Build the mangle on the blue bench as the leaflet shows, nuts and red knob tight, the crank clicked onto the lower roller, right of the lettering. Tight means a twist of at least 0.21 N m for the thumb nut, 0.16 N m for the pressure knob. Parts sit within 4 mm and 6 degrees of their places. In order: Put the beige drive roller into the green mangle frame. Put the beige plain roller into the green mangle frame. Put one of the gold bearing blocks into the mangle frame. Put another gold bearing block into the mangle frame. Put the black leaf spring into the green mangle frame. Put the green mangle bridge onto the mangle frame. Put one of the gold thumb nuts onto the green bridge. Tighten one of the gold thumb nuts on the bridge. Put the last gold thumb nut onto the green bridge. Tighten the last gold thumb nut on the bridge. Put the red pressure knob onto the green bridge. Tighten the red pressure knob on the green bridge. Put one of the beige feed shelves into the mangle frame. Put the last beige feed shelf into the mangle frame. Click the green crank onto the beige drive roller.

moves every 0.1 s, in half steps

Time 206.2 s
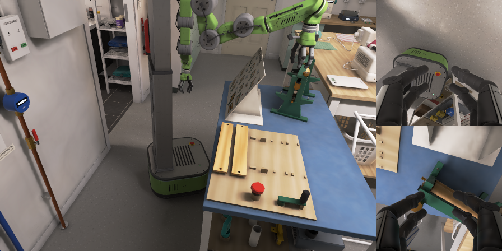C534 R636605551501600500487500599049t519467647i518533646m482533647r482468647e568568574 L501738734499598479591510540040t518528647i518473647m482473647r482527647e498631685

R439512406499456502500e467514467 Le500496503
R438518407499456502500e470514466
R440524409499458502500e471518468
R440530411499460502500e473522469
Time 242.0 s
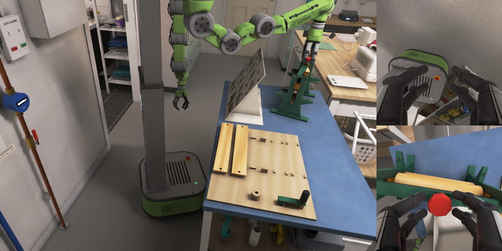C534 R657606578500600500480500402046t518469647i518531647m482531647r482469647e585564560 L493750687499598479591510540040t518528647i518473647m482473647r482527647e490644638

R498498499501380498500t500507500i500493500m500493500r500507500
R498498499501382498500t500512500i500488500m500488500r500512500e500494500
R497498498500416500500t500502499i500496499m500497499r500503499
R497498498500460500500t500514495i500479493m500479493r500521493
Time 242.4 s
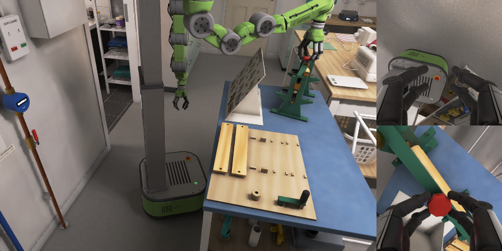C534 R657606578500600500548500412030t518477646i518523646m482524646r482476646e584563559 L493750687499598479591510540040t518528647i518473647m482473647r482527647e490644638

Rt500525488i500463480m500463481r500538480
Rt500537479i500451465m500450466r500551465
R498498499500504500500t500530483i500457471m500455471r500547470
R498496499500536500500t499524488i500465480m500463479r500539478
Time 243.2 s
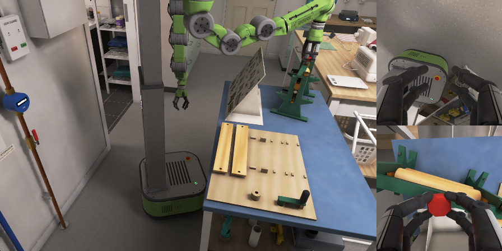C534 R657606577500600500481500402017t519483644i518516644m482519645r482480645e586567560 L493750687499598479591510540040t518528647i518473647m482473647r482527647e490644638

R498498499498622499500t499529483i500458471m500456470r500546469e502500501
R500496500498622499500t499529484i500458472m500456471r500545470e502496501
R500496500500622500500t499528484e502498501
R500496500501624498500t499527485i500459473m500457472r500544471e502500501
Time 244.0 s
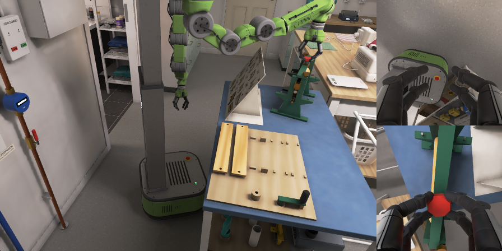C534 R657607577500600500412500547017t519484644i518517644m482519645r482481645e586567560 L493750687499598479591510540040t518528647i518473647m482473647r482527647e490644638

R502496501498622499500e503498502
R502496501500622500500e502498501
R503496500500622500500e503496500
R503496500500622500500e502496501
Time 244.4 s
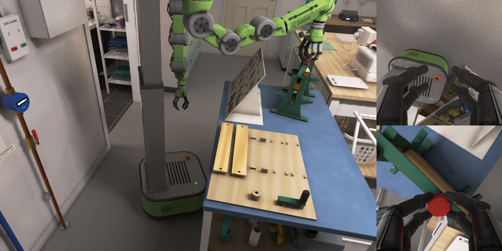C534 R657607577499600500469500595017t519483644i518517644m482519644r482481645e586568560 L493750687499598479591510540040t518528647i518473647m482473647r482527647e490644638

R503496500498622499500e502496501
R503496500498624499500e502498501
R501496498500622500500e501496498
R502496497500622500500e501496498
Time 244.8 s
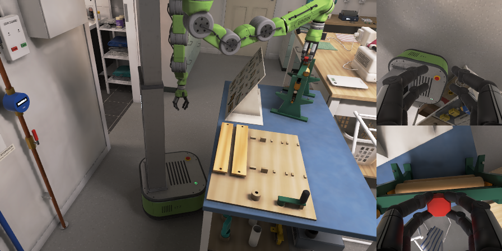C534 R657607578499600500562500578017t519483644i518516644m482519644r482481645e586568560 L493750687499598479591510540040t518528647i518473647m482473647r482527647e490644638

R502496497500622500500e501498498
R501496498500622500500e500498500
R501496498500622500500t499525488i501463478m501461477r501541476e500498500
R500496497500622500500t500512495i500481492m500480492r500520492e502502501
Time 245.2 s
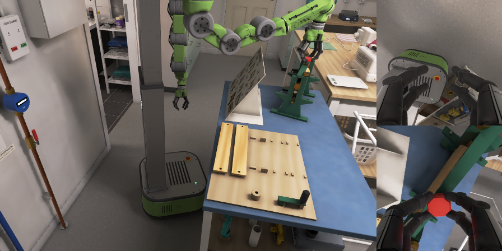C534 R657607578499600500600501502017t519483644i518516644m482519644r482480645e586568560 L493750687499598479591510540040t518528647i518473647m482473647r482527647e490644638

R500496497498622499500t500499500i500500501m500500501r500501500
R500498497500586500500i500501500m500501500r500499500
R498500499501532498500t500499500i500502500m500502500
R497500498501470498500t500499499i500502499m500502499r500500499
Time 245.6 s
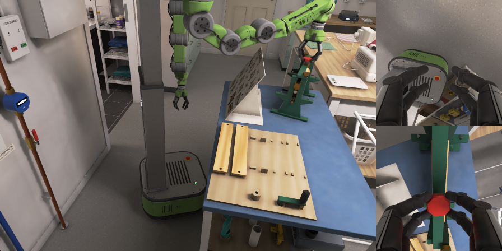C534 R657607578500600500591500458022t520480644i518519645m482521645r482477646e587570560 L493750687499598479591510540040t518528647i518473647m482473647r482527647e490644638

R497500498500420500500t500497500i500503500m500503500r500498500
R500500497500394500500t499491501i500511501m500509501r500493500
R498500499500388500500t499488502i500513502m500511502r500492501e494472498
R497498498500388500500t498488502i500510502r500493501
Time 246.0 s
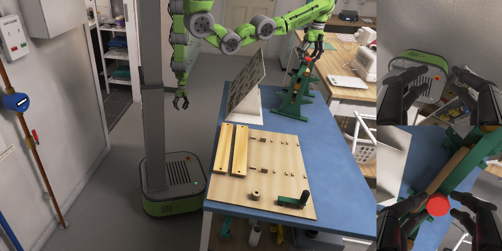C534 R657607578500600500595500531043t519470646i518529646m482530646r482470646e586566560 L493750688499598479591510540040t518528647i518473647m482473647r482527647e490644638

R497498498500386500500t499495502i500504501m500503501r500497501e498490499
R497500498500388500500t500500501
R497498498500388500500m500499500e502498501
R498496499500388500500t500502500e502500501
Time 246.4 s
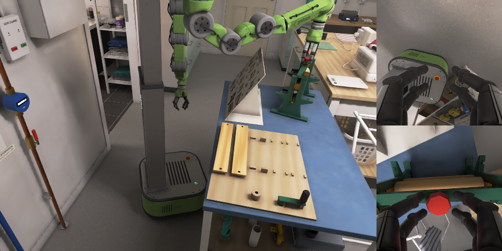C534 R657607577500600500542500591047t518468647i518531647m482531647r482469647e585564559 L493750687499598479591510540040t518528647i518473647m482473647r482527647e490644638

R497500500500388500500e503504502
R496498499500388500500e502500501
R497500498500388500500e502502501
R497498498500388500500e503500500
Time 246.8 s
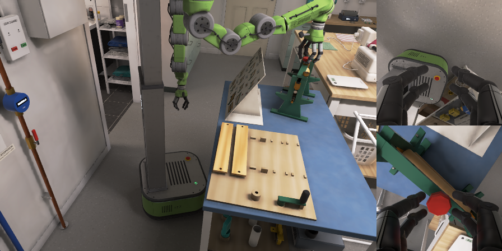C534 R657607578500600500463500593046t518469647i518531647m482531647r482469647e585565560 L493750687499598479591510540040t518528647i518473647m482473647r482527647e490644638

R497498498500388500500e502498501
R497498498500388500500e502498501
R497500498500388500500e502502501
R497498498500388500500e502502501
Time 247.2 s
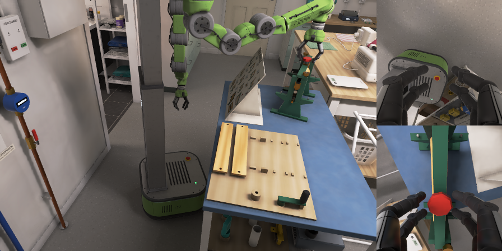C534 R657607577500600500407500537046t518469647i518531647m482531647r482469647e585564560 L493750687499598479591510540040t518528647i518473647m482473647r482527647e490644638

R497498498500386500500e502502501
R498498499500388500500e500500500
R498498499500388500500t500502500i500499500m500499500r500501500e500500500
R497498498501388498500t500507500i500493500m500493500r500507500e500500500
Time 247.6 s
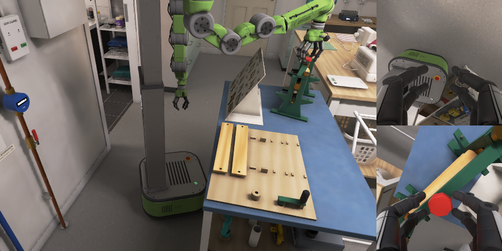C534 R657607577500600499410500457045t518470647i518531647m482531647r482469647e585564560 L493750687499598479591510540040t518528647i518473647m482473647r482527647e490644638

R497498498501388498500t500512500i500488500m500488500r500512500e500504500
R497500498500420500500t500508498i500489498m500489498r500511498
R496500499500464500500t500521492i500471488m500470488r500530488
Rt500529485i500459477m500458476r500540477
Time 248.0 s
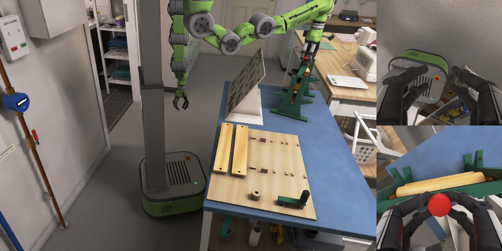C534 R657607577500600500438500421026t518479646i518521646m482523646r482479646e585565559 L493750687499598479591510540040t518528647i518473647m482473647r482527647e490644638

Rt500524488i500466482m500464481r500534482
Rt500525487i500463479m500461478r500537479
R497496500500534500500t499526485i500459475m500456473r500542474
R497496500500582500500t499523488i500463479m500460478r500538479
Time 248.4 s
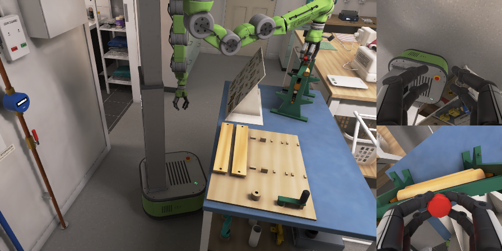C534 R657607577500600500432500427019t520484644i518519645m482521645r482480645e585565559 L493750687499598479591510540040t518528647i518473647m482473647r482527647e490644638

R497496500500612500500t499524487i500461477m500458475r500540476
R499496502500620500500t499527485i500458473m500455471r500544472e506510502
R499494502498622499500e503500502
R499494502498620499500t498526485m500455472r500543473e502498501
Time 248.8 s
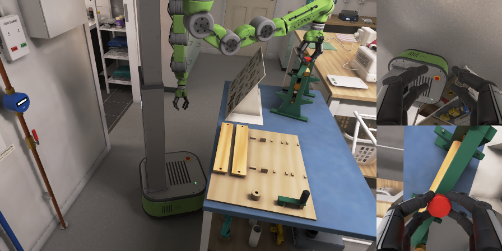C534 R657607577500600500401500511017t520486643i518519645m482521645r482480645e586568560 L493750687499598479591510540040t518528647i518473647m482473647r482527647e490644638

R500494503498622499500t498524486i500459474m500456473r500542474e503498502
R500494503500622500500t498523487i500460475m500457474r500541475e503496502
R500494503500622500500e502496501
R502494501498622499500e502496501
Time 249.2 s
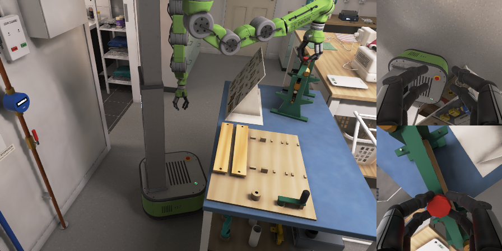C534 R657607577499600500444499583017t520485643i518519645m482521645r482480645e586568560 L493750687499598479591510540040t518528647i518473647m482473647r482527647e490644638

R502494501498622499500t498523487i500461476m500458475r500540476e502496501
R503494502498620499500e502494501
R503494502500600500500
R503494500500572500500e503494500
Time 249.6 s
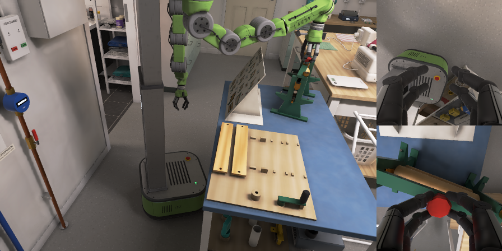C534 R657607578499600500511500599017t520485644i518518644m482521645r482479645e586568560 L493750687499598479591510540040t518528647i518473647m482473647r482527647e490644638

R503494500500556500500i500461475m500458474r500542475
R503494500500550500500e500496500
R503494500501548498500e500494500
R503494500501548498500t498525486i500460475m500457474r500543474
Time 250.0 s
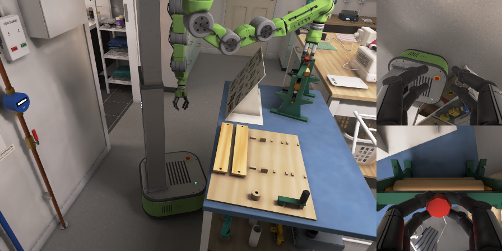C534 R657607578500600500550500587017t520485644i518518644m482521645r482479645e586568560 L493750687499598479591510540040t518528647i518473647m482473647r482527647e490643638

R503494500500536500500
R503494500500518500500
hold
hold
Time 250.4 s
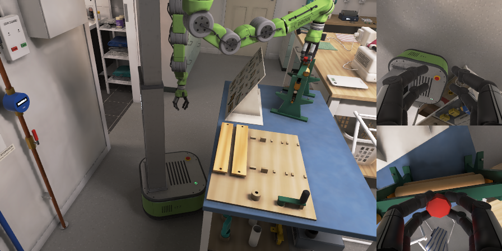C534 R657607578499600500559500580017t520485644i518518644m482520645r482479645e586569560 L493750687499598479591510540040t518528647i518473647m482473647r482527647e490643639

R502494497500520500500e500492500
R502494497500534500500i500461476m500458474r500542475
R501494498501528498500
hold
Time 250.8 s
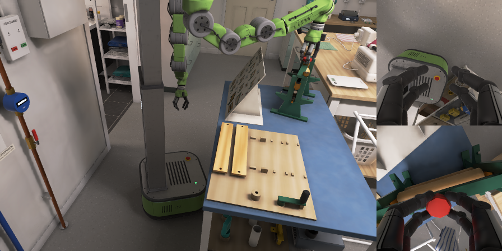C534 R657607578499600500571501571017t520485644i518517644m482520645r482479645e586569560 L493750687499598479591510540040t518528647i518473647m482473647r482527647e490643639

hold
R502494497500512500500
R501494498500520500500
R501494498500516500500
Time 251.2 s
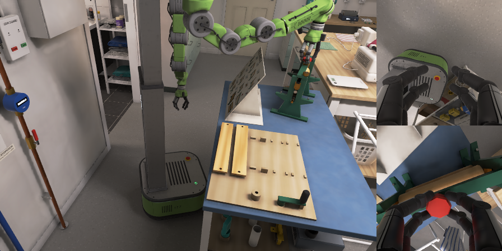C534 R657607578499600500576501565017t520485644i518517644m482520645r482479645e586569560 L493750687499598479591510540040t518528647i518473647m482473647r482527647e490643639

R501494498501508498500
hold
hold
R502494497500514500500e501486498 Le500502500
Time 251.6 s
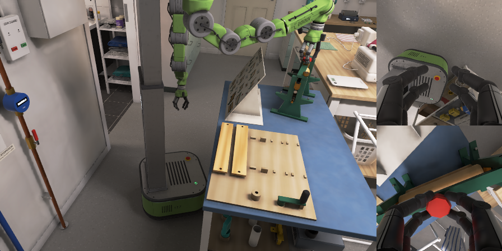C534 R657607578500600500577500564016t520485644i518517644m482520645r482479645e586569560 L493750687499598479591510540040t518528647i518473647m482473647r482527647e490643639

R502494497500522500500
Rt498524486i500462476m500459475
R501494498501508498500i500463477m500461476r500540476
R500494497501506498500
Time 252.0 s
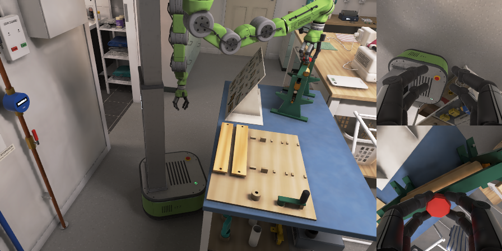C534 R657607578499600500581501558017t520483644i518516644m482518644r482480645e586568560 L493750687499598479591510540040t518528647i518473647m482473647r482527647e490643639

Rt498526486r500541475
Rt498527485i500462475m500460475r500542474
Rt498521490i500470484m500468484r500534483
Rt499507497i500489496m500488496r500513496
Rt500499500i500500501m500500501r500500501
Rt500499500i500501500m500501500r500499500
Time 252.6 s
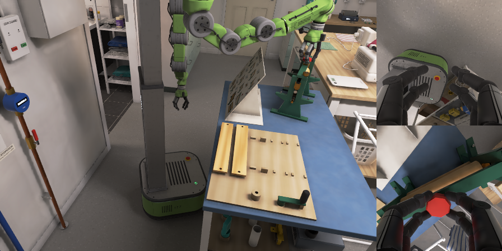C534 R657607578499600500582500558020t521482644i518517645m482519645r482479646e586568560 L493750687499598479591510540040t518528647i518473647m482473647r482527647e490643639

Rt500499500i500501500m500501500r500499500
Rt500499499i500502499m500502499r500499499
Rt499495500i500507500m500506500r500495500
Rt499491501i500512501m500510500r500492500
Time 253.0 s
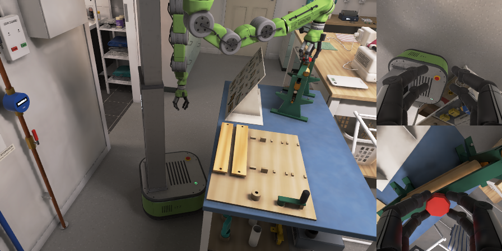C534 R657607578500600500583500556026t521478644i518520645m482522645r482475646e586568560 L493750687499598479591510540040t518528647i518473647m482473647r482527647e490643639

Rt498489502m500509501r500492501
Rt498491502i500507501r500496501
R497496498t499497501m500502501
R497484493500498500500
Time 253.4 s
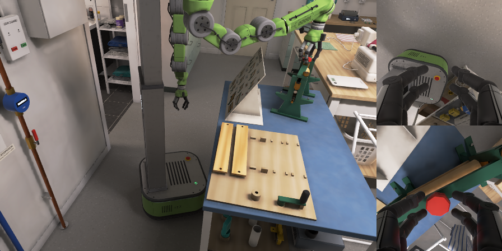C534 R657607578500600500583500556047t519468646i518531646m482531646r482469647e586568560 L493750687499598479591510540040t518528647i518473647m482473647r482527647e490643639

R498470486500496500500
R496466468500488500500e496462485 Le500502500
R494470447500480500500
R490482424499472502500
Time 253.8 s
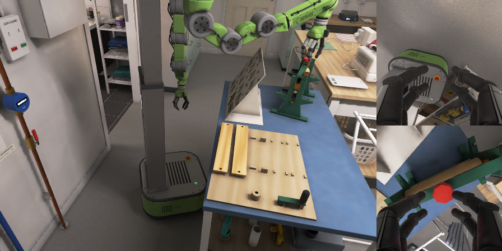C534 R657601572500600500578500563046t519469646i518531646m482531646r482469647e585562556 L493751688499598479591510540040t518528647i518473647m482473647r482527647e490644638

R490494407499466502500e492498455
R489504397499462502500e493512451
R487508393499460502500t500497500i500503501m500504500r500497500e491512450
R484510394499460502500t500492500i500509501m500509500r500491500e489512450
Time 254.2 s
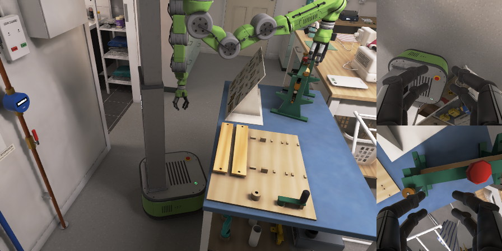C534 R655601551499600500558501581047t519468646i518531646m482531646r482469647e583563546 L493750687499598479591510540040t518528647i518473647m482473647r482527647e490644638

R481512396497458500500t500489500i500511500m500512500r500489500e487512452
R478514396497458500500i500509500m500509500e486516454
R474516398497458500500e485518455 Le499496504
R472522402497458500500e481522457
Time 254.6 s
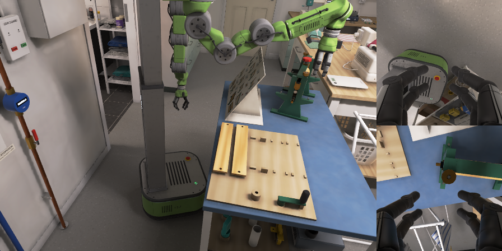C534 R652604529499600498531502595068t519458646i518542647m482542646r482459647e579566536 L493750687499598479591510540040t518528647i518473647m482473647r482527647e490644638

R468526404497456500500e478526458
R462532407496456502500e473528462
R459534410497456500500e471534465 Le500500497
R451538414497458500500e465540466
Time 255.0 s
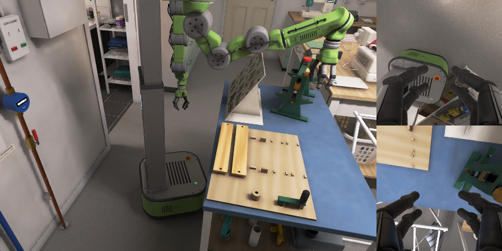C534 R646610512500600497504503600068t519457646i518542647m482542646r482458647e573573528 L493750687499598479591510540040t518528647i518473647m482473647r482527647e490645637

R446540418497458500500e460540470 Le501494506
R442540422497456500500
R438538425497456500500
R432540430497458500500
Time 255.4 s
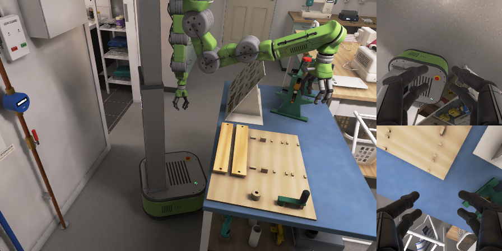C534 R633619492502600496469505595069t519457646i518542647m482542646r482458647e563581522 L493750687499598479591510540040t518528647i518473647m482473647r482527647e490644638

R428540432497458500500
R425540437497458500500e447536485
R422540440497460500500e448544488 Le501504496
R419540445500460500500e449550489 Le501500498
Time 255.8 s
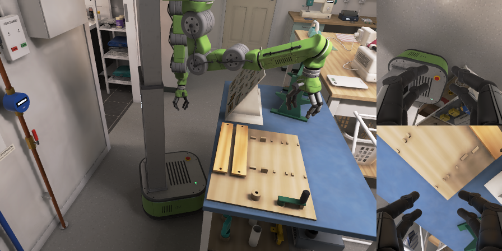C534 R618628479504600495442507581069t519457646i518542647m482542646r482458647e551589518 L493750687499598479591510540040t518528647i518473647m482473647r482527647e490645638

R416538448500460500500e450548491 Le500496503
R414540452497460500500e449546496 Le500496503
R413540453497460500500e450542499
R411540457498462499500e450540501 Le500502497
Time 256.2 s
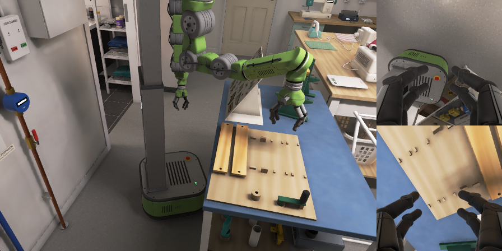C534 R600637468506600496421508560069t519457646i518542647m482542646r482458647e540599517 L493750687499598479591510540040t518528647i518473647m482473647r482527647e490644638

R410540458500462500500e452538503 Le501500498
R408540460499462502500e456530503
R410540461499464502500e458522504
R421534466498468499500e464514506
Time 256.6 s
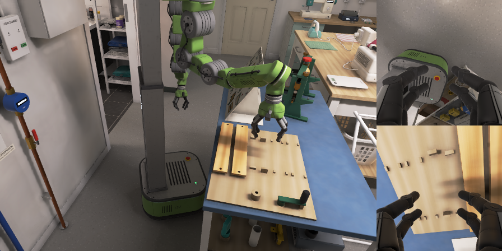C534 R581645459508600497407508537069t519457646i518542647m482542646r482458647e530605518 L493750687499598479591510540040t518528647i518473647m482473647r482527647e490645638

R434528473498474499500e473516503 Le500498500
R451520480500480500500e483516500
R469514488499488502500e491514499 Le500500500
R485506494499494502500
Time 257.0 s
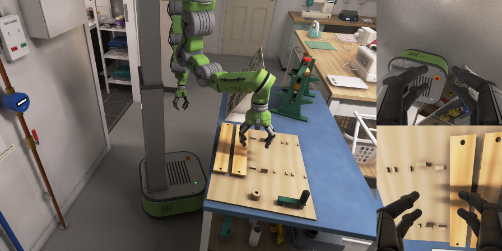C534 R571650454509600498403509522069t519457646i518542647m482542646r482458647e526609518 L493750687499598479591510540040t518528647i518473647m482473647r482527647e490645638

hold
hold
hold
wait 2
R500500503
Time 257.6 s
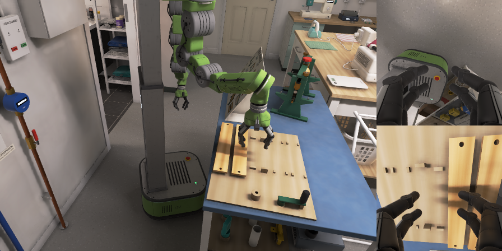C534 R570650454508600498403509521069t519457646i518542647m482542646r482458647e526609518 L493750687499598479591510540040t518528647i518473647m482473647r482527647e490644638

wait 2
R500498500
hold
B499501500
B493506500
